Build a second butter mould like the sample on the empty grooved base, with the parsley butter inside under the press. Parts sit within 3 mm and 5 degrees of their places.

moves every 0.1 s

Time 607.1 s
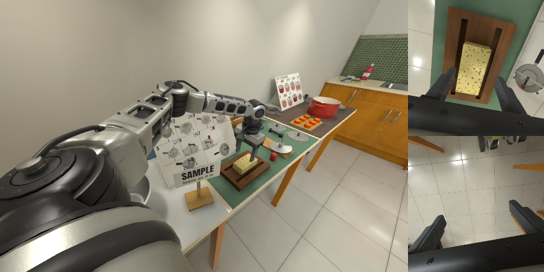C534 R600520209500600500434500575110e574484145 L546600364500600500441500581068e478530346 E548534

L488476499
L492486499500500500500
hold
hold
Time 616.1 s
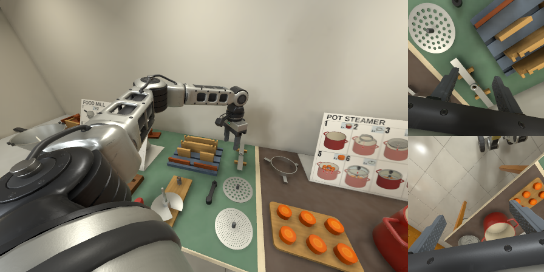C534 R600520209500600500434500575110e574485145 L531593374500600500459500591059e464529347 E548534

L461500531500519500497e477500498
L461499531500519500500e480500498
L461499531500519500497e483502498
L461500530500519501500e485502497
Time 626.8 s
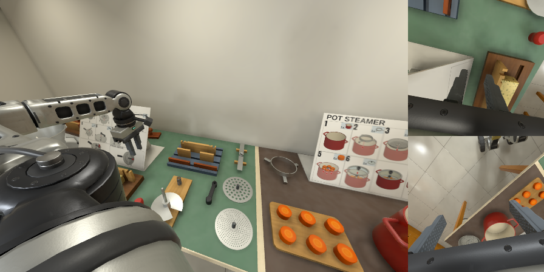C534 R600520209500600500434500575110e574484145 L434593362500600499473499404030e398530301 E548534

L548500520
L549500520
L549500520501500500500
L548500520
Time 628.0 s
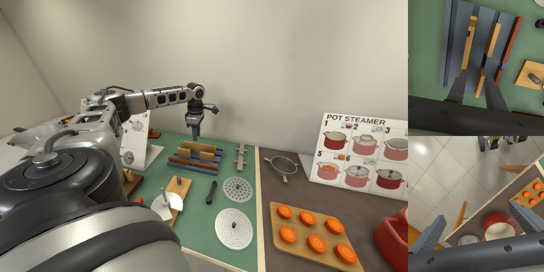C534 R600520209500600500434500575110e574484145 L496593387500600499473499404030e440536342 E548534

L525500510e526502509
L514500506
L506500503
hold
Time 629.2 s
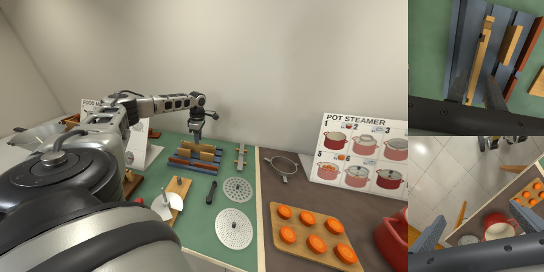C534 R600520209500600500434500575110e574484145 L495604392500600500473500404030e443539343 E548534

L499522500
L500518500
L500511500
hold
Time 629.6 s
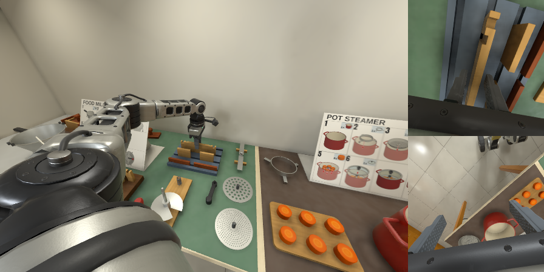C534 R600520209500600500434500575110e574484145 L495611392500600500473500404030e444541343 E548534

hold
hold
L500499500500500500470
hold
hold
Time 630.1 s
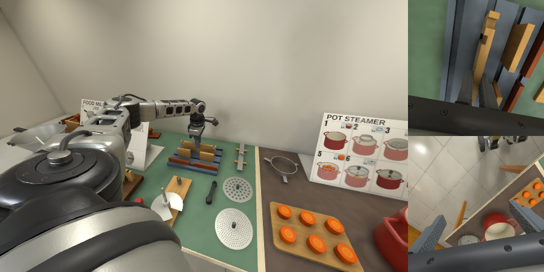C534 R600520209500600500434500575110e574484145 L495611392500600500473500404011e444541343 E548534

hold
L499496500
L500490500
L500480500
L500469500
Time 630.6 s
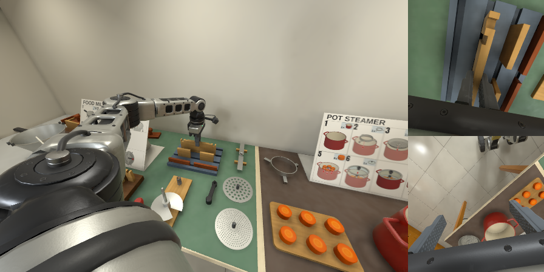C534 R600520209500600500434500575110e574484145 L495606392500600500473500404011e443540343 E548534

L499462494500501500500
L499460484500504500500
L496465472500507501500
L495474462500509500500
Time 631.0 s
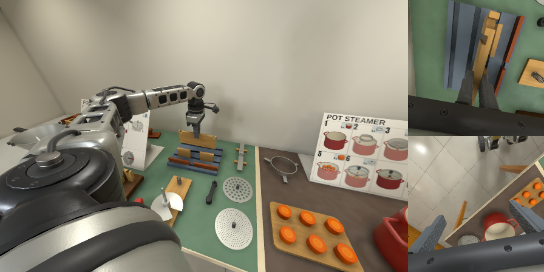C534 R600520209500600500434500575110e574484145 L494590386500600500467500405011e437536341 E548534

L494482458500510500500
L494485460499509500500
L496488467499507500500
L498492476499506500500
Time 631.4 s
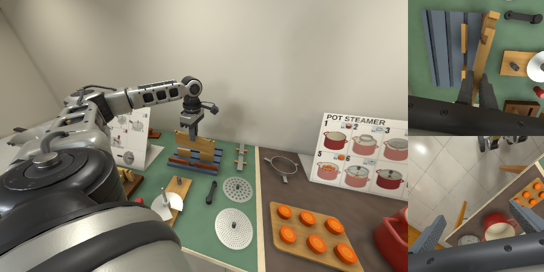C534 R600520209500600500434500575110e574484145 L492584369500600501456501410011e428534336 E548534

L499495486
L499498494
hold
hold
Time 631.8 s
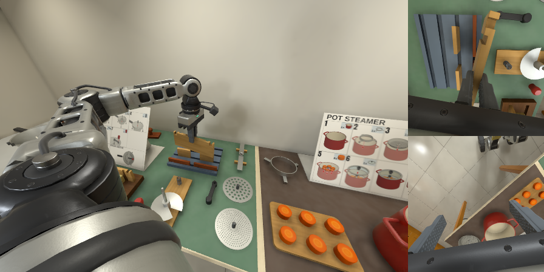C534 R600520209500600500434500575110e574484145 L491582366500600500453500412011e426534335 E548534

hold
B500500504
B500500515
B500500530
R500500501 B500500545
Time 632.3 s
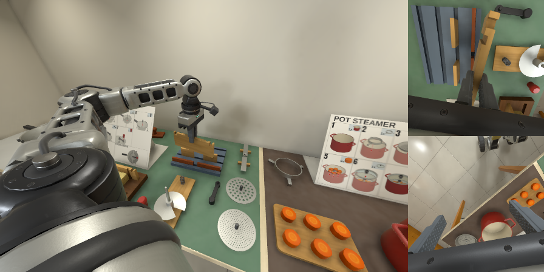C534 R600520209500600500433500575110e574484145 L491582366500600500453500412011e426534335 E548534

L498500500 B500500558
R500500501 B500500566
B500500570
B500500570
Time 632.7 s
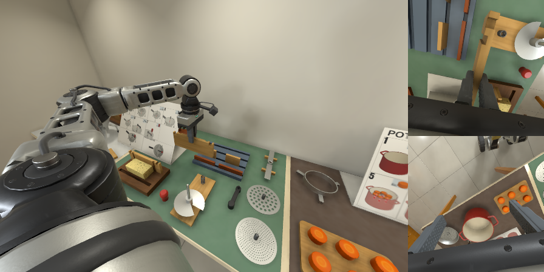C534 R600520210500600500434500575110e574484145 L491582366500600500453500412011e426534335 E548534

B500500566
L500499500 B500500558
B500500546
B500500532
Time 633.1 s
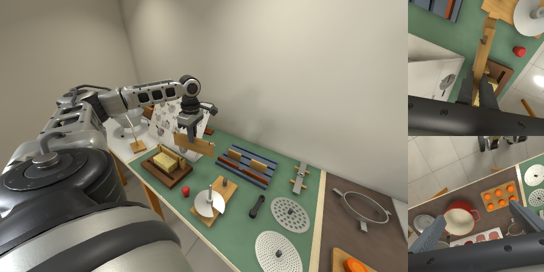C534 R600520210500600500434500575110e574484145 L491582366500600500453500412011e426534335 E548534

R500500499 L501500500 B500500516
R500500498 L502500500
hold
hold
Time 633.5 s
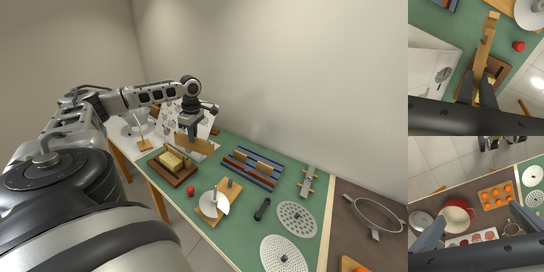C534 R600520209500600500434500575110e574484145 L491582366500600500453500412011e426534335 E548534

hold
L495502498500501500500
L488504495500503500500
L479507492500505500500
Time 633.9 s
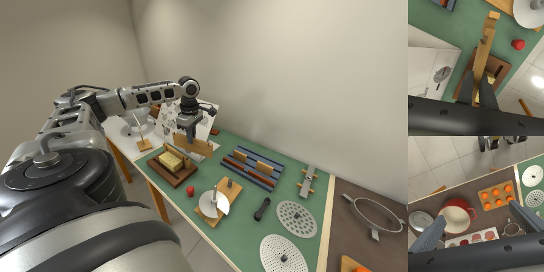C534 R600520209500600500434500575110e574484145 L489583365500600500451500413011e424534334 E548534

L472510489500507500500
L466513487500508500500
L463515485499509500500
L465515486499509500500
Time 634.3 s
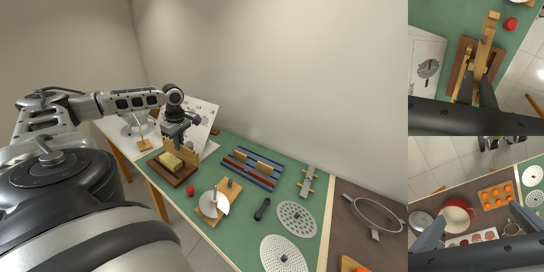C534 R600520209500600500434500575110e574484145 L475589360500600500442500419011e413532324 E548534

L470513488500508500500
L480512492500505500500
L488510495
L495506498500501500500
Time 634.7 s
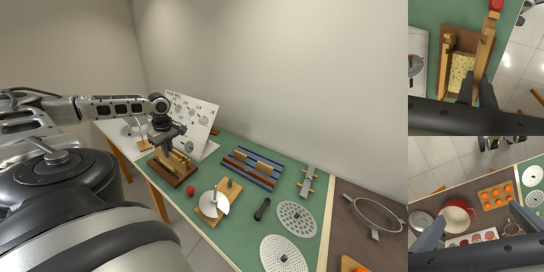C534 R600520209500600500434500575110e574484145 L466594356500600500435500424011e406530316 E548534

hold
hold
hold
L496503503499500500500
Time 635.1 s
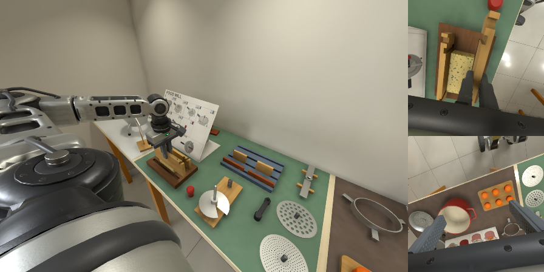C534 R600520209500600500434500575110e574484145 L465595356501600500435500424011e406530316 E548534

L491507507499500499500
L486511511498500498500
L483513513498500497500e497502496
L484516512498500497500e498505498
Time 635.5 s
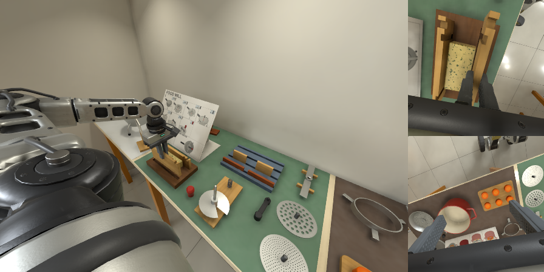C534 R600520209500600500434500575110e574484145 L459600361504600497435500424011e405530315 E548534

L489516509e500502500
L495515505
L498512501500500500500
L498507501
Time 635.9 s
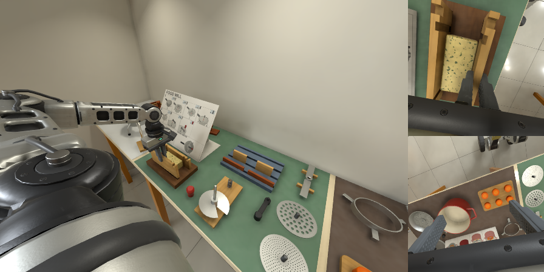C534 R600520209500600500434500575110e574484145 L457606362505600496435500424011e406530315 E548534

L497504502
L499503501501500502500
L501505500503500503500
L501506499503500503500
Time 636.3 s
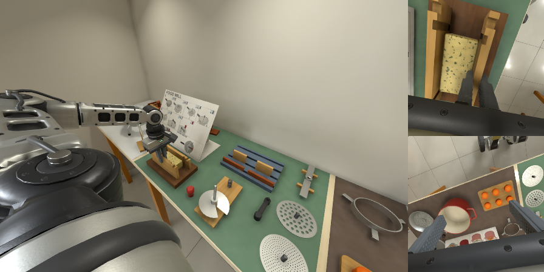C534 R600520209500600500434500575110e574484145 L457608363502600498435500424011e406530316 E548534

L501506499502500503500
L501504499
hold
hold
L500501500500500500519
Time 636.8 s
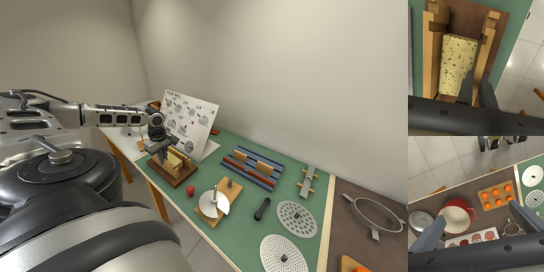C534 R600520209500600500434500575110e574484145 L457609362500600500435500424011e407530317 E548534

hold
hold
hold
L500499500
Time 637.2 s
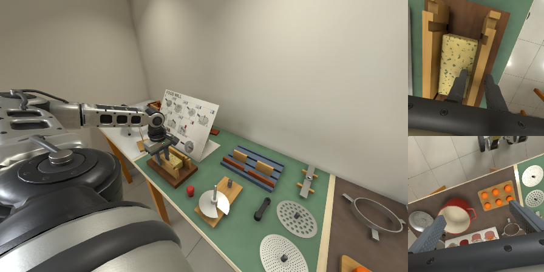C534 R600520209500600500434500575110e574484145 L457609362500600500435500424030e407530317 E548534

L500493500
L501485500
L507476500
L515471502
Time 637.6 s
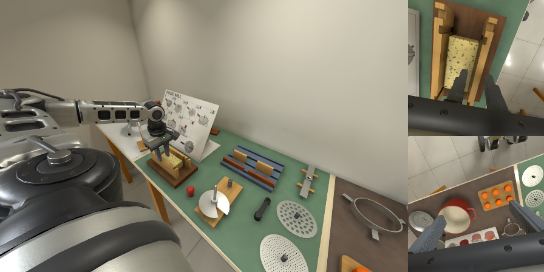C534 R600520209500600500434500575110e574484145 L459601362500600500435500424030e406530316 E548534

L530478504
L543489507
L550497508
L551499508
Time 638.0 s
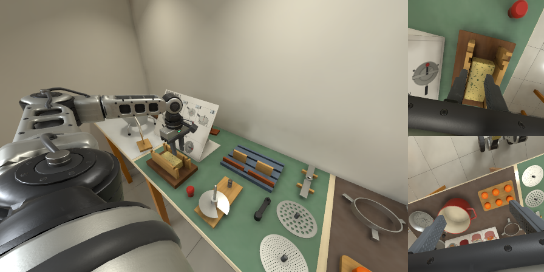C534 R600520209500600500434500575110e574484145 L477597365500600499435499424030e415533326 E548534

L551499507
L551499507
L551499507e540506526
L550499508
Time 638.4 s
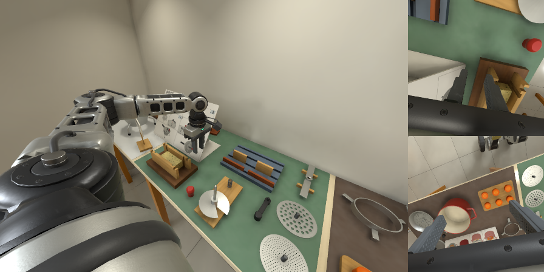C534 R600520209500600500434500575110e574484145 L499596368500600499435499424030e431536338 E548534

L550498508
L550499507
L550499507
L550499507
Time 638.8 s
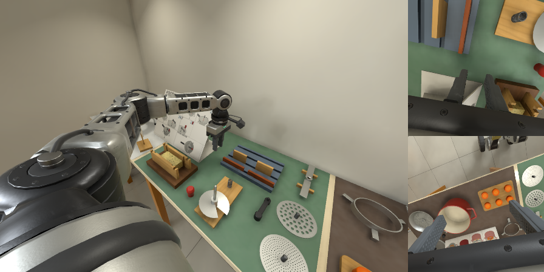C534 R600520209500600500434500575110e574484145 L521596371500600499435499424030e451539345 E548534

L551499507
L550499507e550500503
L546499507e548497500
L540499506
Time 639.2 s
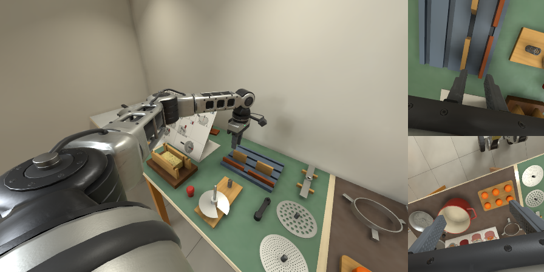C534 R600520209500600500434500575110e574484145 L541596374500600499435499424030e472539347 E548534

L530499504
L520499503
L510500502
hold
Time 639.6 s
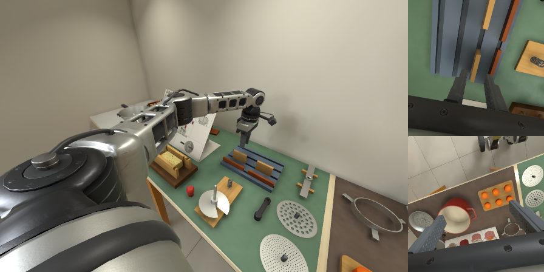C534 R600520209500600500434500575110e574484145 L549595375500600499435499424030e483539345 E548534

hold
hold
L498506502
L496513503
L495521504
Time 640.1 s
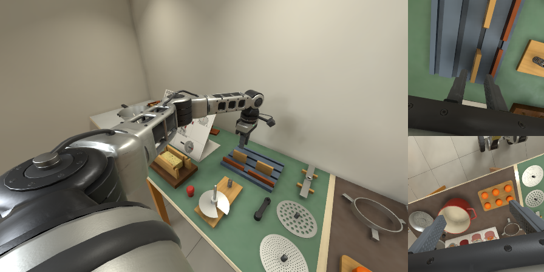C534 R600520209500600500434500575110e574484145 L548598375500600500435500424030e483540345 E548534

L496526503
L497527502
L499523501
L500519500
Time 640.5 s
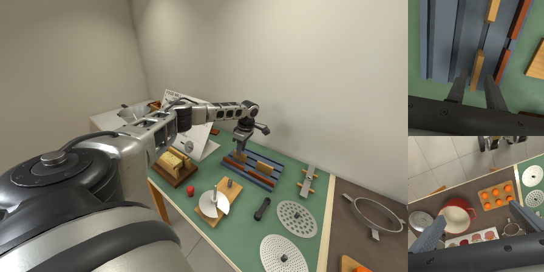C534 R600520209500600500434500575110e574484145 L547609376500600500435500424030e483545344 E548534

L500515499
L500509500
hold
hold
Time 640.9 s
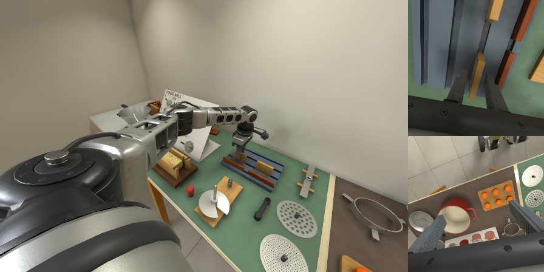C534 R600520209500600500434500575110e574484145 L547613376500600500435500424030e483547344 E548534

hold
L500499500501500500470
hold
hold
hold
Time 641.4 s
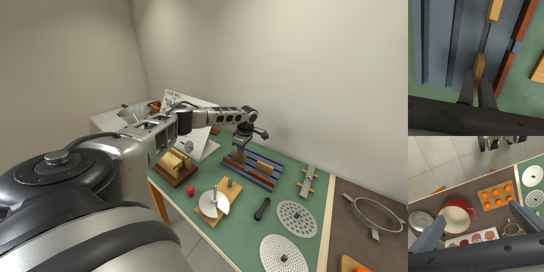C534 R600520209500600500434500575110e574484145 L547613376500600501435500424009e483547344 E548534

L500496500
L500489500
L500477500
L498465500e496482504
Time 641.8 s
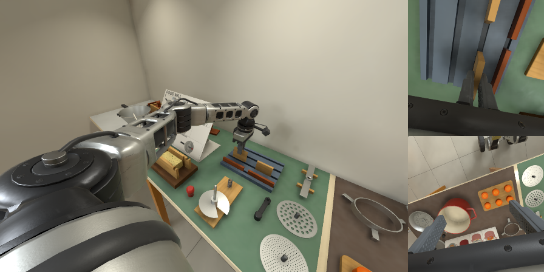C534 R600520209500600500434500575110e574484145 L546606376500600501435500424009e482545344 E548534

L494456500499502500500
L489451500499506500500
L481452501500509500500
L473455501500513500500
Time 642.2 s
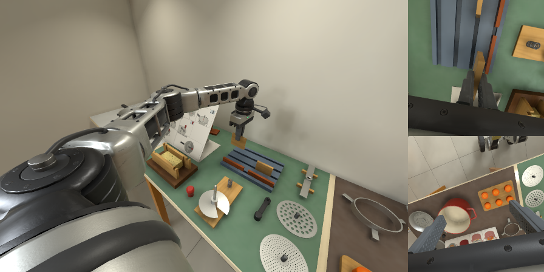C534 R600520209500600500434500575110e574484145 L540586377500600501428501431009e476536346 E548534

L464462501500517500500
L457469501499520501500
L452478501499522501500
L449485501500524501500e456493495
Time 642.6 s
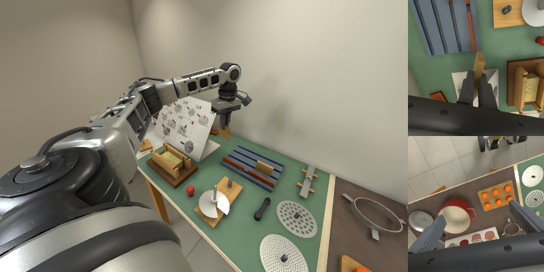C534 R600520209500600500434500575110e574484145 L522574377500600500410500456009e460532347 E548534

L447492501500525500500
L446497501499525500500
L446500502499526500500
L446500502500526501500
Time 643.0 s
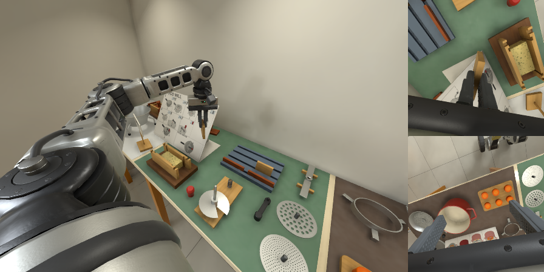C534 R600520209500600500434500575110e574484145 L498572378501600500400501493009e440532342 E548534

L446501501500526501500
L446503501500525500500
L447505502500525500500
L447507502500526501500
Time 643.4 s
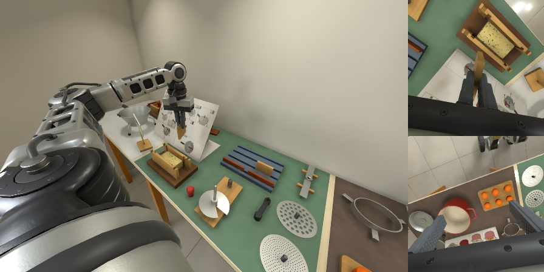C534 R600520209500600500434500575110e574485145 L476574379501600500405500530009e424533333 E548534

L448511502500525501500
L449516501500524500500
L455522501500522500500
L465529501500517501500
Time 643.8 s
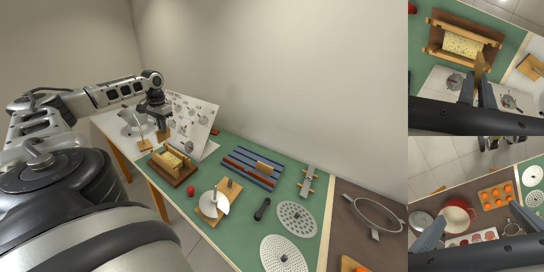C534 R600520209500600500434500575110e574485145 L455582379500600500420500560009e412533323 E548534

L478530501500511501500
L490525500e496503496
L498516500
L500506500500500500500
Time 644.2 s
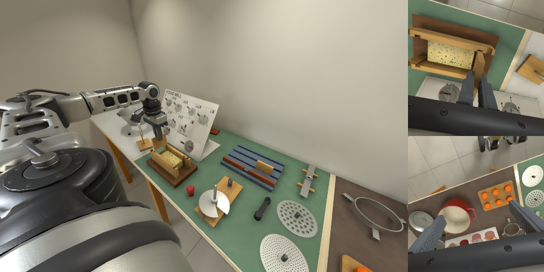C534 R600519209500600500434500575110e574484145 L451590379500600500424500565009e410533320 E548534

L500501500
hold
hold
L500504500
L499508500501501500500
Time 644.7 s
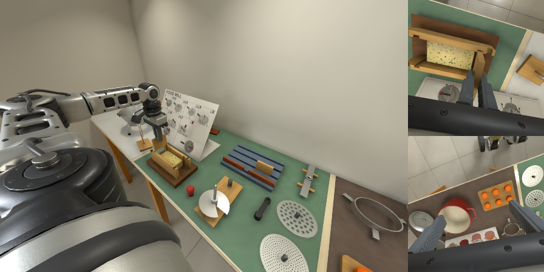C534 R600519209500600500434500575110e574484145 L451592379500600500424500565009e410533321 E548534

L499509500
L500509500
L501512500
L500516501
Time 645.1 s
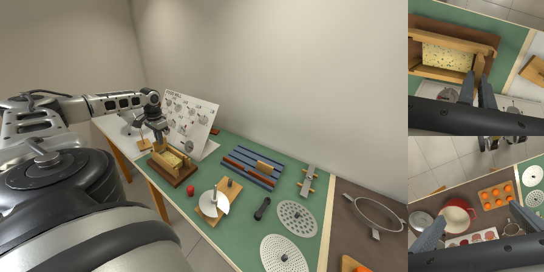C534 R600519209500600500434500575110e574484145 L451596380500600501424499565009e410533321 E548534

L500520500
L500522500
L500520500
L500517500
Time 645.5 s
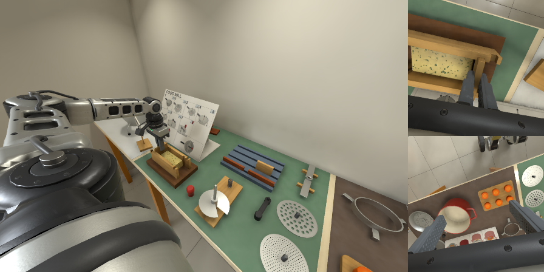C534 R600519209500600500434500575110e574484145 L451605380500600501424499565009e411533322 E548534

L500513500
L500510500
hold
L500502500
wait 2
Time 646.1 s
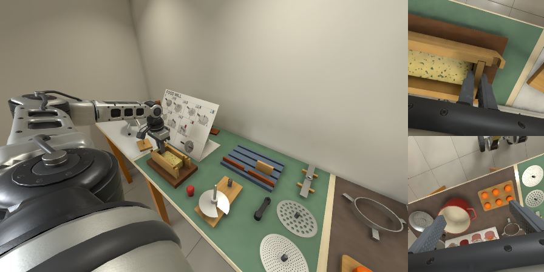C534 R600519209500600500434500575110e574484145 L451608380500600501424499565009e411533323 E548534

L500502500500500499521
hold
hold
hold
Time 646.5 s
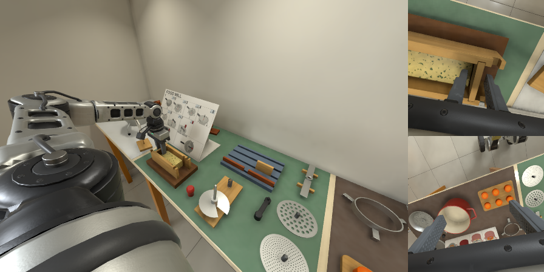C534 R600519209500600500434500575110e574484145 L451609380500600501424500565030e411533322 E548534

L500495500
L500489500
L504480499500501500500
L511471498500504500500
